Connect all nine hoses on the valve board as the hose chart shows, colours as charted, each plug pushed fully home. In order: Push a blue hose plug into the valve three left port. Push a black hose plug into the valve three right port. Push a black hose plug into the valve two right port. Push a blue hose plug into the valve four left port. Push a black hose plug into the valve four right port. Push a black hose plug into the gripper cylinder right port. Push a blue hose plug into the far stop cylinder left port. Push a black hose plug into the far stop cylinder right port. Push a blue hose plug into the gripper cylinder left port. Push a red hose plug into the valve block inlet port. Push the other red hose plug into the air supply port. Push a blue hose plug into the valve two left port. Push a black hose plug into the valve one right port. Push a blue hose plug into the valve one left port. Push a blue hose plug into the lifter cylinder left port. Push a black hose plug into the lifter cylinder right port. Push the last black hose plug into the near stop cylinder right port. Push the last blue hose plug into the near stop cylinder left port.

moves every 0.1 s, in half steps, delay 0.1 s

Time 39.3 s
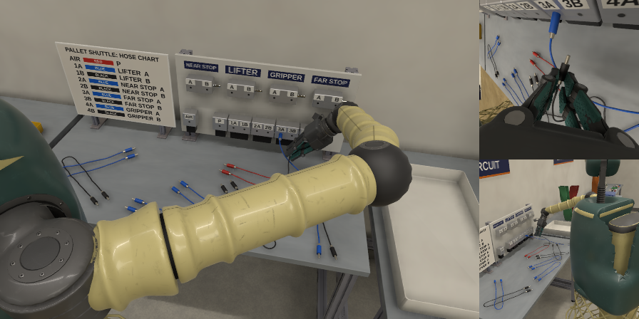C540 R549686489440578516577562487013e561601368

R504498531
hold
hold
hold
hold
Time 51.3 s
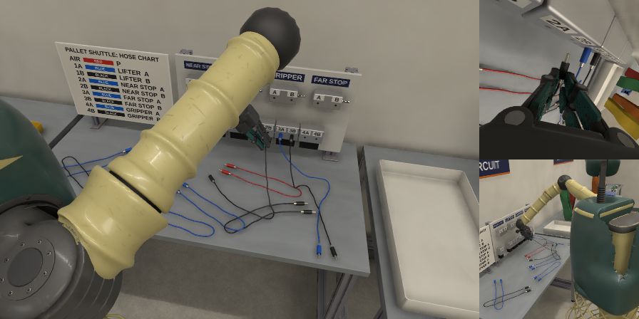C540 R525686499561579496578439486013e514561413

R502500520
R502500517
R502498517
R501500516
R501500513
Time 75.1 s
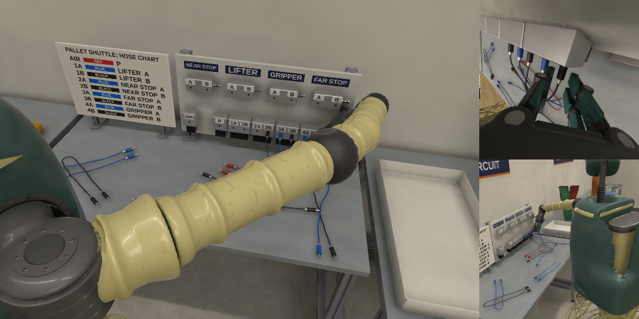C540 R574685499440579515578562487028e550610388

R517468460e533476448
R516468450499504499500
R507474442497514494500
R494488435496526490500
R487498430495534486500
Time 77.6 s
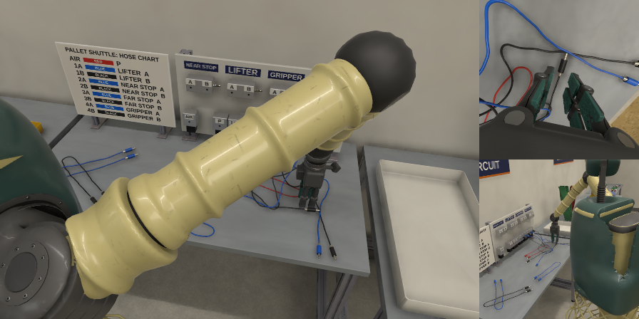C540 R559703447500600500493500400028e549554369

hold
R500510500
R499524499
R499536499
R497538500
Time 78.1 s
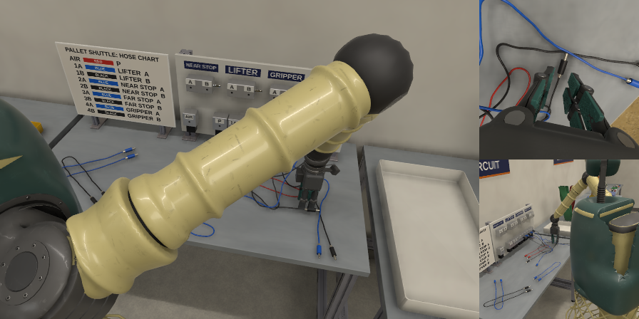C540 R559708447500600500493500400028e549557372

R497532500
R500524500500502500500
R500512500
hold
hold
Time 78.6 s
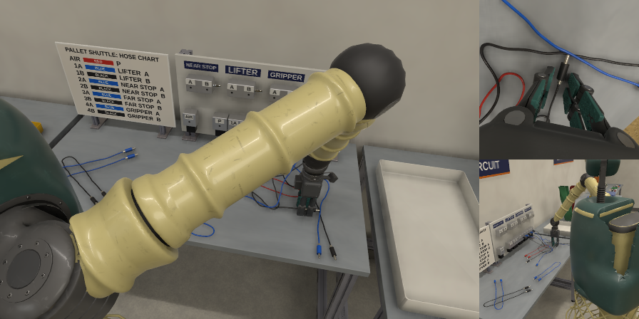C540 R559713447500600500492500400028e549561374

hold
hold
R500500500500500500472
hold
hold
hold
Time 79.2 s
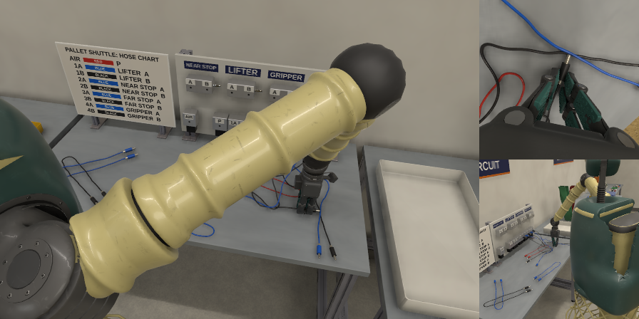C540 R559713447500600500492500400013e549561374

R496500501
R483498502e499498501
R469494501
R464484503
R464472503500498500500
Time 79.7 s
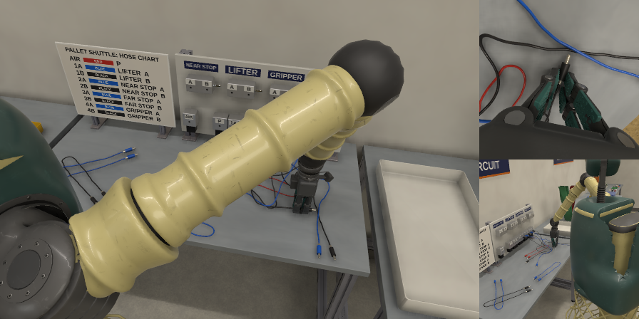C540 R554712447500600500492500400013e547558375

R477452505500496500500
R490436507500492500500
R494428517499478501500e504470466
R490428528499462501500e508482468
R486424540500448500500e507486472
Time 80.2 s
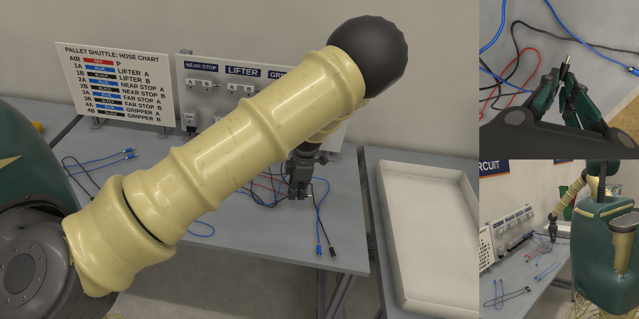C540 R550695451500600500509500400013e546549370

R484416550500438500500e505488476
R482412552500432500500e505490482
R482412552500430500500e505492485
R484414550501430499500e502494490
R482414552501430499500e500496494
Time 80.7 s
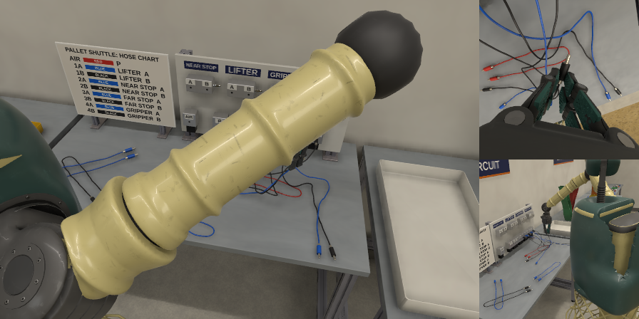C540 R545672465500600500567500426013e547546365

R482414552500432500500e497496500
R484418550500436500500e497498506
R485430546500444500500e495500510
R490446542500456500500e492502515
R497462547500468500500e490508525
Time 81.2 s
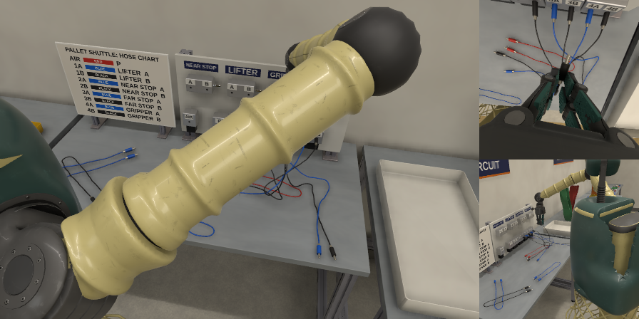C540 R541651477500600500596500473013e546546367

R501474554501480499500e489514535
R506488557501490499500
R508498556
R508500547
R506502536
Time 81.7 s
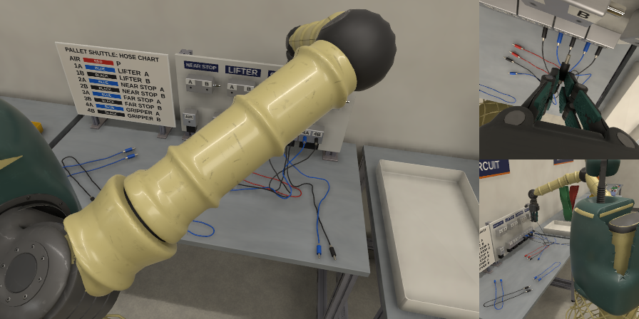C540 R543648492500600500598500483013e542550378

R502498520
R500498506
hold
R500500500
hold
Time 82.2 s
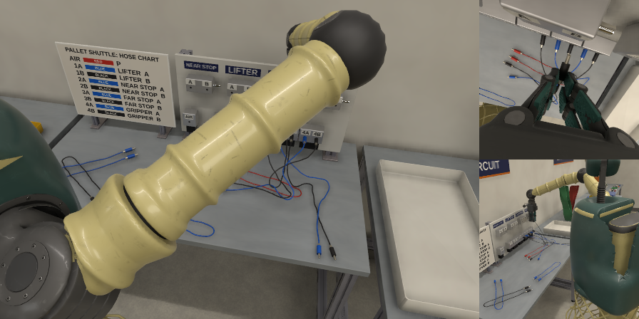C540 R543648495500600501598500483013e541551380

hold
hold
hold
hold
hold
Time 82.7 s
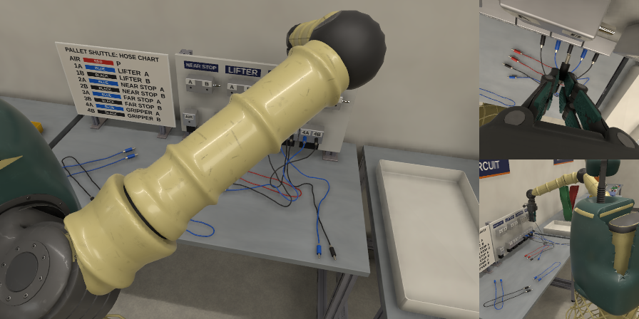C540 R543648495500600501598500483013e541551380

hold
R500498508
R501500518
R500500521
R499500520501500499500
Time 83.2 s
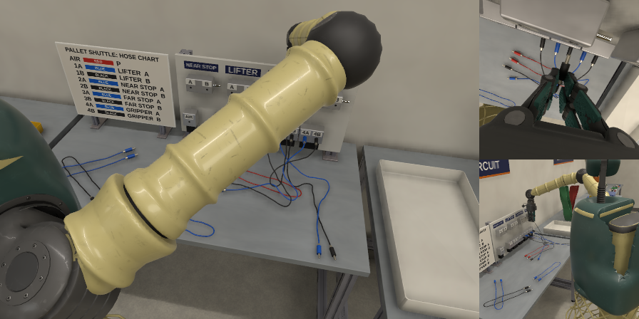C540 R543648498500600501598500483013e540552383

R502498517e498510510
R502498514
R502500514
R501500513
R502500509
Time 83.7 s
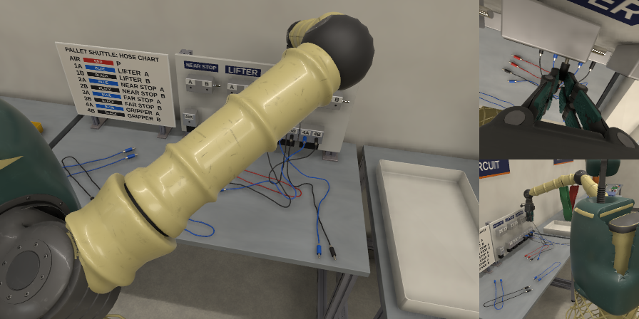C540 R544648502500600501599500483013e539554386

hold
hold
hold
hold
hold
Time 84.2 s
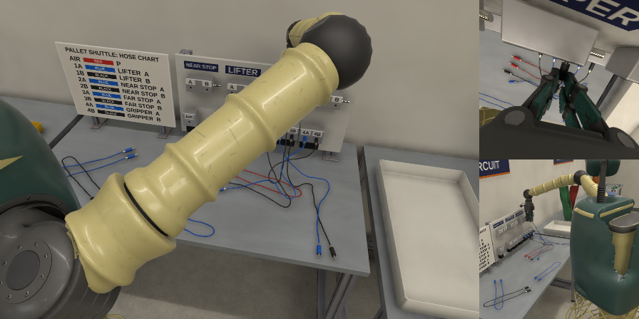C540 R544648502500600501599500483013e539555386

hold
hold
hold
hold
R502500509
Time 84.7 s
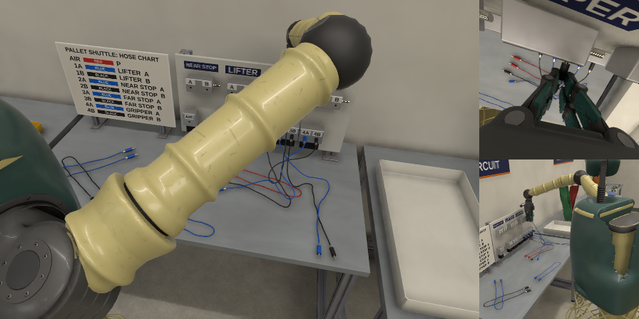C540 R544648502500600501599500483013e539555386

R504500516
R503500519
R503500521
R504500516
hold
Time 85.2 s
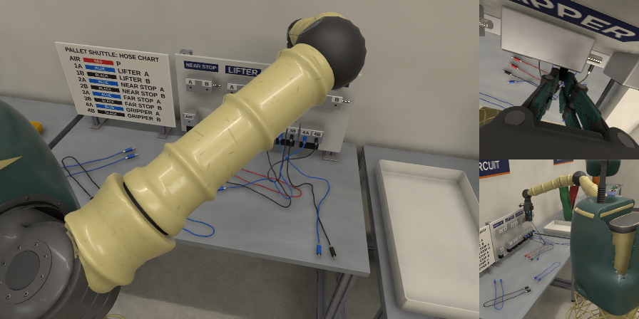C540 R544648504500600500599500483013e537556389

R501500504
R500500497
R500500497
hold
R499500499
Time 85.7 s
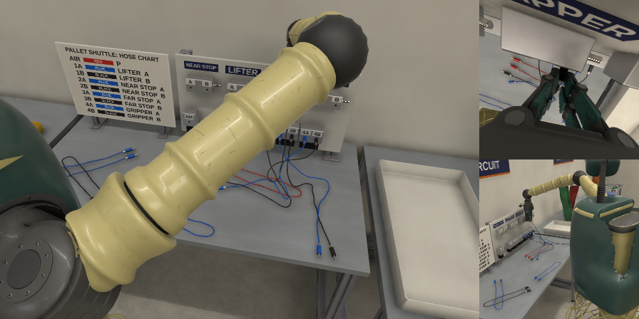C540 R544648504500600501598500483013e538555388

hold
hold
hold
hold
R500500497500500500515
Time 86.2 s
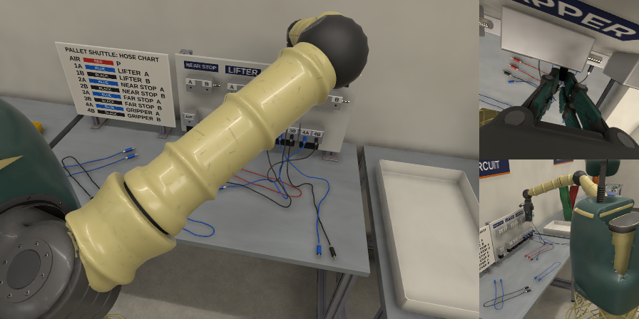C540 R544648504500600502598500483013e538555388

hold
hold
hold
hold
R497492494
R495482483
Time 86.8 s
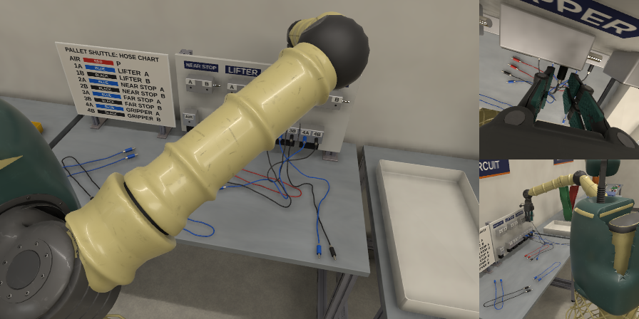C540 R544648503500600502598500483028e538554387

R493474469
R492468456e517472457
R488470440e522468442
R486482423e523464430
R471502418499490501500e523472433
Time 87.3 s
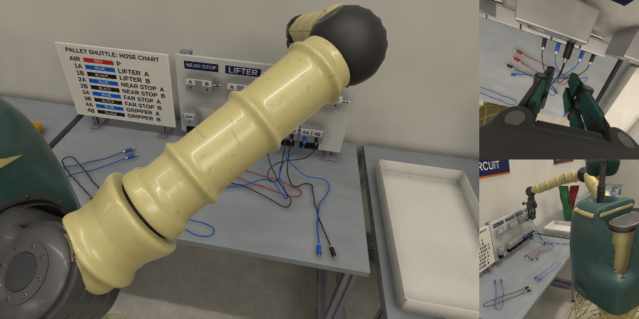C540 R542642491501600502598500483028e542546373

R452526424499476501500e522486447
R434554449497460500500e518506475
R422572477497446500500
R414584495497438500500
R412584499499434501500e500540538
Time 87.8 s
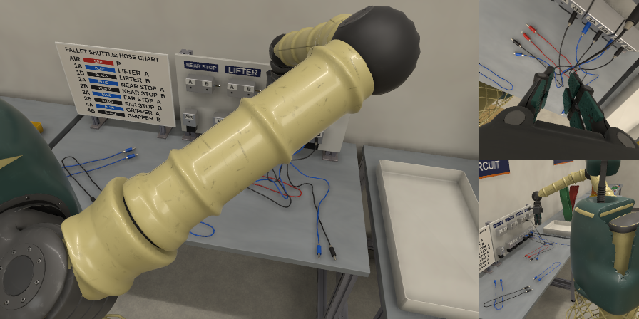C540 R526654477500600501599499517028e546547370

R412584499500434500500e500546541
R414584501500436500500e497548547
R412584502500436500500e491546552
R415582502500436500500e488546552
R422578501500444500500e485548552
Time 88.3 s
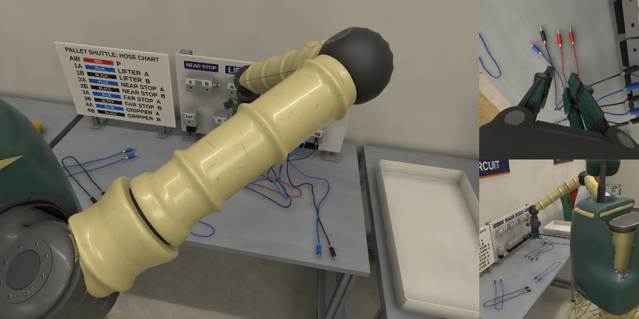C540 R503678477500600500570500572028e544560383

R435574500500454500500e485546546
R450576499501464501500e488544538
R465576500501474501500e489544535
R479564500500484500500e492536527
R489544500500492500500e496528517
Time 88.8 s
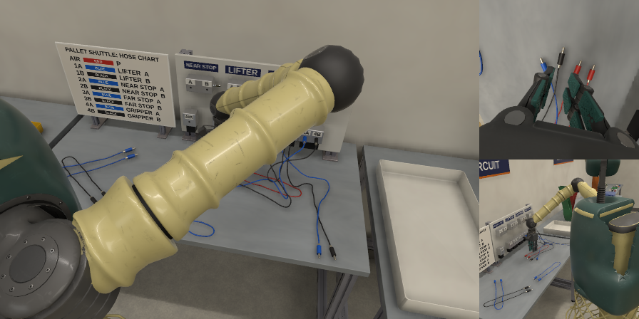C540 R488699477500600500539500592028e540572394

R496524498
R500510500
hold
hold
hold
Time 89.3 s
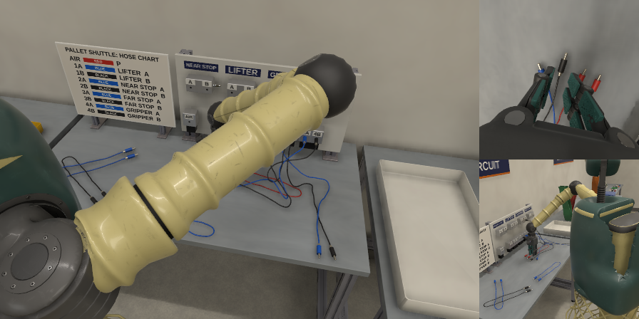C540 R488703478500600500537500593028e540574395

R501510501
R503524506
R503536506
R501538504e500526508
R500532503e498526510
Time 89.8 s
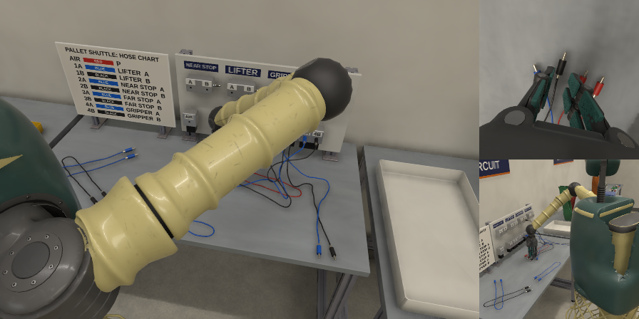C540 R488710479500600500538500593028e539579398

R501524501e498518507
R500514500
hold
hold
hold
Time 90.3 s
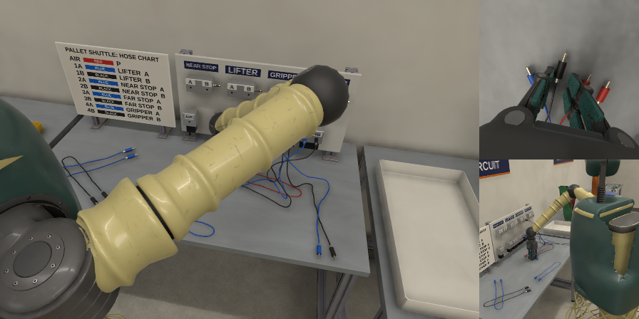C540 R488714479500600500538500593028e539581399

hold
hold
hold
R499498501500500500472
hold
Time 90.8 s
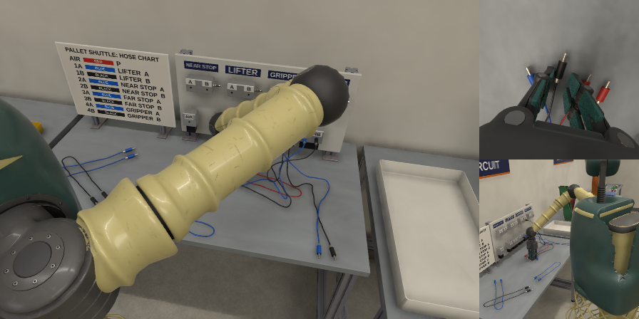C540 R488714479500600500538500593021e539581399

R500500500
hold
R500496500
R499482499
R502466493500496500500
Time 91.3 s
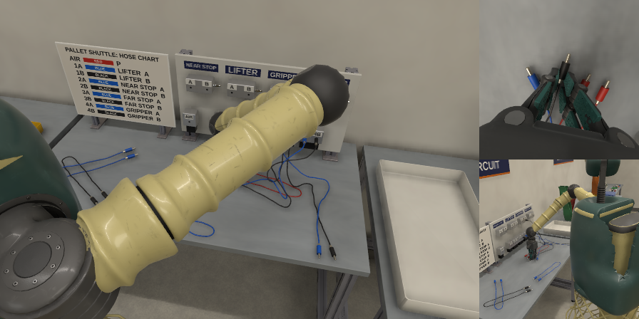C540 R488712479500600500538500593013e539580398

R508462476500488500500
R515468457500480500500e527476459
R523478433500468500500e539478442
R529488413500460500500e544482433
R534490404500454500500e546484426
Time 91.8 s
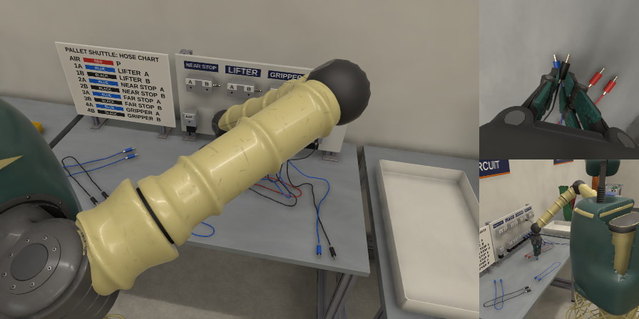C540 R493705464500600501515499599013e547573385

R534492398499452499500e546484420
R536492397499450499500e543482414
R536492397497450500500e541484411
R534490404497454500500e535486414
R531494412499460499500e529488422
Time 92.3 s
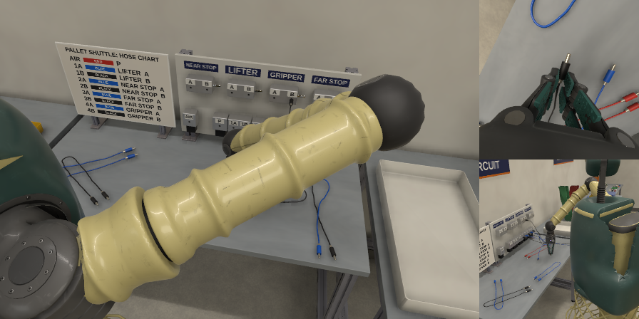C540 R503702437500600501469499595013e558568361

R523504430499466499500e522496439
R516516450497476500500
R511534471497486500500
R506544486500492500500
R500542494
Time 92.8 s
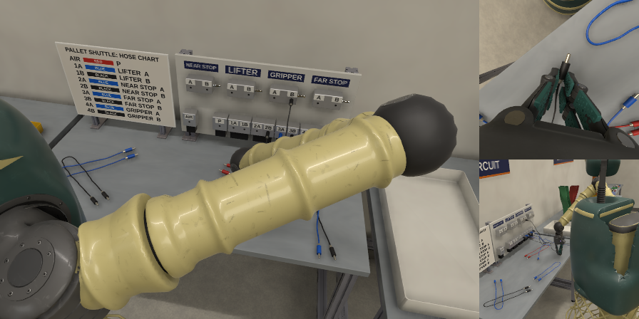C540 R508709424500600500450500587013e562571353

R499532499e502524511
R500518500
hold
hold
hold
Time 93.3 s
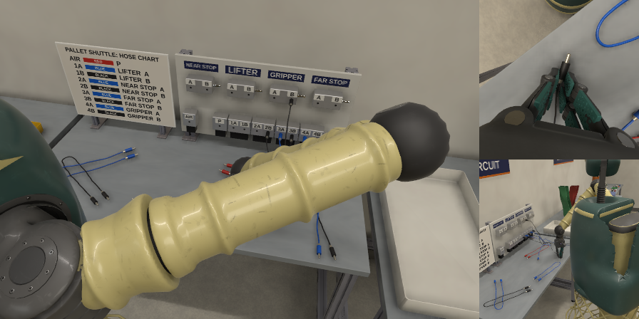C540 R508713424500600500450500587013e563574354

R499498501500500500515
hold
hold
hold
R500496500
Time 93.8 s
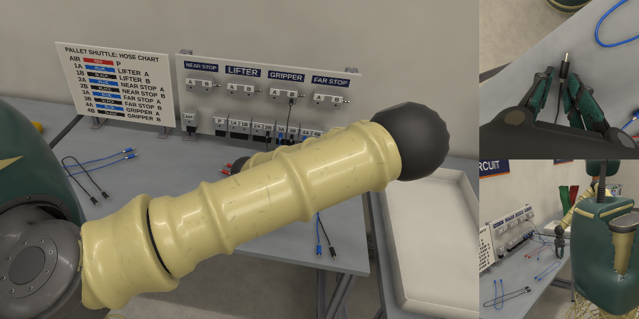C540 R508713424500600500450500587028e563574354

R500482500
R500466500
R506446497500496500500e500468470
R520438495500490500500e505466452
R554456488500478500500e511478438
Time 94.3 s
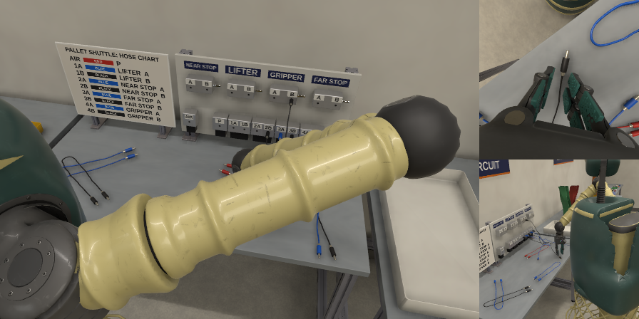C540 R510702424500600501447499585028e563567348

R586478484499464499500e517494427
R607490481499456499500e519506420
R616492478499452499500e518512419
R617492477500450500500e515512421
R616490475500450500500e510512428
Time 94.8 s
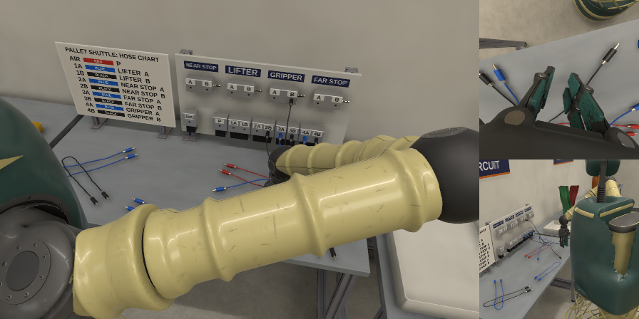C540 R538698418499600500417499557028e567568326

R611492477500452497500e508516435
R603498479500456497500e508522447
R588510484500462497500
R570522487500470497500
R540528493499482499500
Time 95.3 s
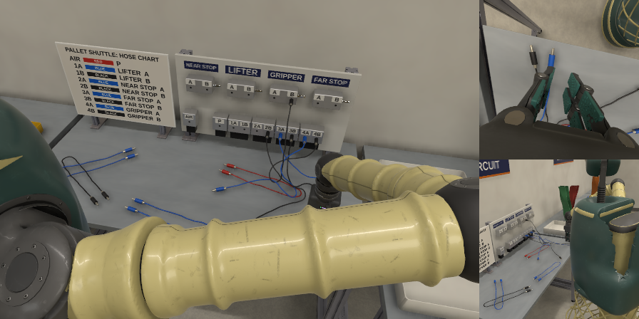C540 R564700413499600501402499521028e569574313

R516526496499492499500
R503514500
hold
hold
hold
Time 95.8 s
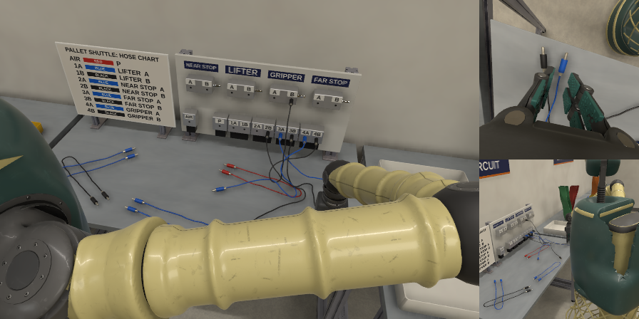C540 R567703412500600500402500518028e570575314

hold
R499510499
R497520500500498500500
R497532500e504518510
R499536501500498500500e505524512
R497530500e502514511
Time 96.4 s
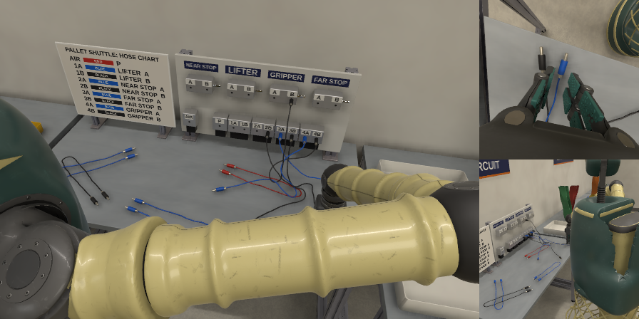C540 R566709412500600500401500517028e570579317

R497522500501498499500e501508510
R497510500
hold
hold
R500500500
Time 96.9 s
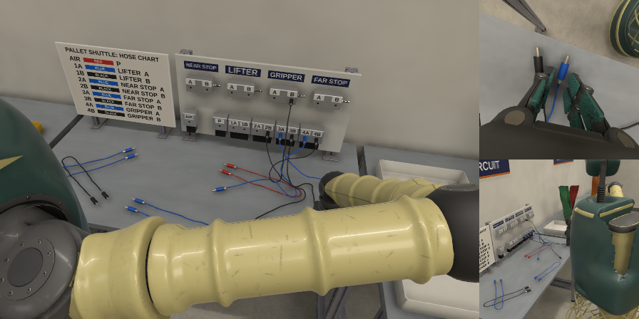C540 R566713412500600500401500516028e571580318

hold
hold
hold
hold
R499500501500500500472
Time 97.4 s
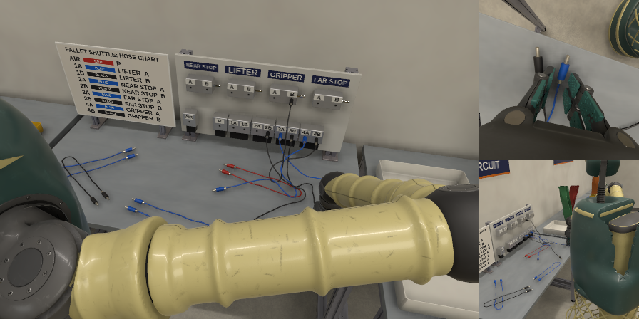C540 R566713412500600500401500516028e571580318

hold
hold
hold
R500496500
R500482500
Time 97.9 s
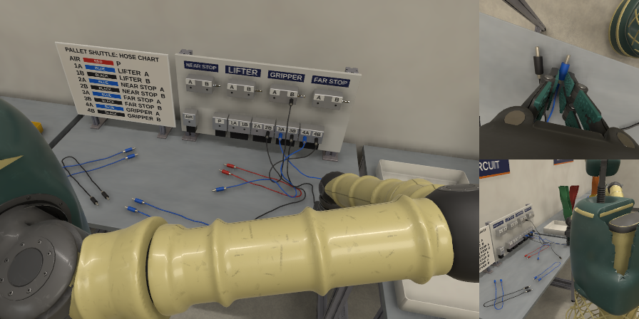C540 R566713413500600500401500516013e571580318

R499464501500502500500
R497446508500512500500
R496434517499524501500e495474491
R496438531499542501500e494474508
R497448544499560501500e492472527
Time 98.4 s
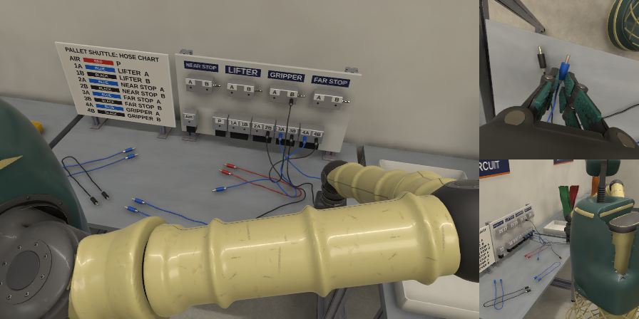C540 R566700415500600501404500529013e569573316

R498456548500568500500e490470539
R496456549500570500500e488470541
R496456549500570500500e488470541
R496456549500570500500e487470542
R496456549500570500500e484466542
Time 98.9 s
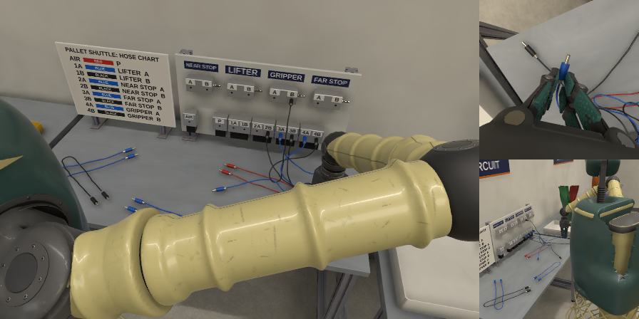C540 R565688428500600500442500581013e566565327

R496458549500570500500e483468543
R496458549500570500500e483470543
R496456549500572500500e481470542
R496458549500572500500
R496458549500570500500
